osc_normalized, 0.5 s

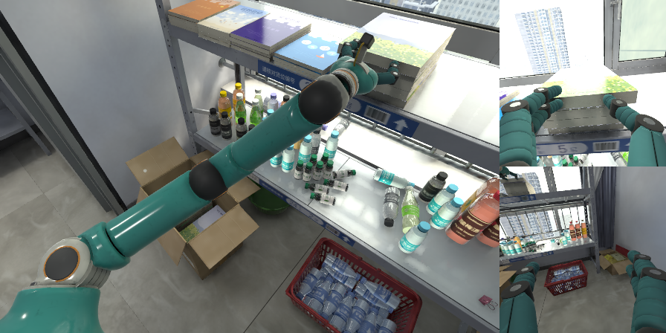R 331 -387 768, 91 41 -7, 40 -91 -8, 126, tips 0 -75 146, 12 74 147, -12 74 147. L 815 412 1198, 82 57 -5, 56 -81 -15, 60, tips 0 39 146, 12 -38 146, -12 -38 147. Base. Camera 419 -67 1477, 15 65 -74, 97 -24 -2

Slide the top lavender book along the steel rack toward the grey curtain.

[0.000, 0.000, 0.000, 0.000, 0.000, 0.000, -1.00, 0.000, 0.000, 0.000, 0.000, 0.000, 0.000, 0.000, 0.000, 0.000, 0.138, 0.100, 0.005, 0.000, 0.000, 0.000, 0.05, 0.000, 0.000, 0.000, 0.000, 0.000, 0.000, 0.000, 0.000, 0.000, 0.000, 0.000, 0.000]
